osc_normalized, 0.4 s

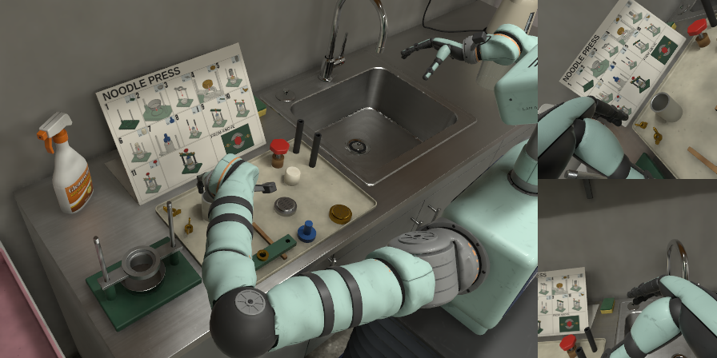R 397 -273 344, 34 73 -60, 92 -40 3, 81, tips 13 -10 103, 18 89 104, 3 90 105. L 458 308 197, 4 2 -100, -96 27 -3, 81, tips 13 7 104, 18 -86 105, 3 -89 105. Base. Camera -88 760 996, 47 -53 -71, -69 -72 8

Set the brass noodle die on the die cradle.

[0.000, -0.002, -0.001, 0.000, 0.000, 0.000, -1.00, 0.000, 0.000, 0.000, 0.000, 0.000, 0.000, 0.000, 0.000, 0.000, -0.169, -0.529, -0.204, 0.005, 0.016, -0.407, -1.00, 0.000, 0.000, 0.000, -0.001, 0.006, 0.006, 0.000, 0.011, 0.000, 0.000, 0.000, 0.000]
